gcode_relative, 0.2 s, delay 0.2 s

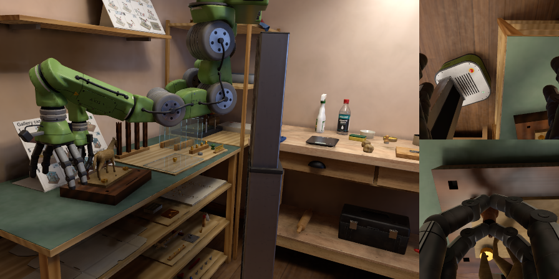R 589 14 924, -2 1 -100, -17 -98 -1, 0, tips 18 -5 147, 18 7 147, -18 6 147, -18 -7 147. L 439 450 1046, 0 0 -100, 92 -39 0, 126, tips 18 74 147, 18 -74 147, -18 -74 147, -18 74 147. Base. Camera -18 1244 1356, 8 -97 -23, -99 -10 4

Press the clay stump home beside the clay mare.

T1 G91 G1 X0.1 Y0.9 Z-4.4
T1 M100 (thumb) 0.0 -1.2 -0.3
T1 M100 (middle) 0.0 -0.1 -0.9
